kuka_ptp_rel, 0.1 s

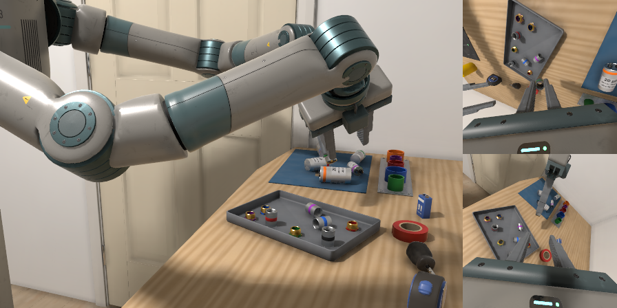R joints 64 15 -29 58 -100 88 -90, 804 -70 184, 10 76 -64, 88 23 42, 50. L joints 73 28 -67 82 -105 71 -127, 776 83 132, 31 -41 -86, -1 90 -43, 22. Torso joints 684. Camera 750 -861 376, -18 95 -27, 98 19 0

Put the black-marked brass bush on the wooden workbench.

L: PTP_REL {A1 0.96, A2 -0.91, A3 -1.37, A4 -2.03, A5 0.33, A6 2.83, A7 -0.63}
L: GRIP(12.2)
